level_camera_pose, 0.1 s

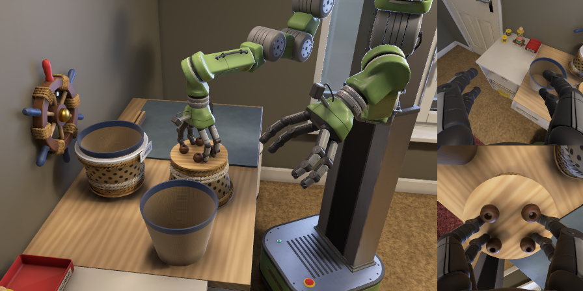R -49 653 1032, 0 100 0, -70 0 71, 82, tips 18 -48 147, 18 50 146, -18 47 146, -18 -46 147. L 136 437 661, -73 62 -29, -37 0 93, 108, tips 18 62 147, 18 -62 147, -18 -62 147, -18 62 147. Base. Camera 1613, 1 53 85, 100 -2 0
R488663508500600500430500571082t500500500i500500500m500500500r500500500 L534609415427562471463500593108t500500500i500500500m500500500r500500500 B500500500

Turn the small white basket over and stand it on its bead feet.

R488663508500600500430499571080t500499500i500494500m500495500r500504500 L534609415427562471463500593093t500494500i500511500m500511500r500489500
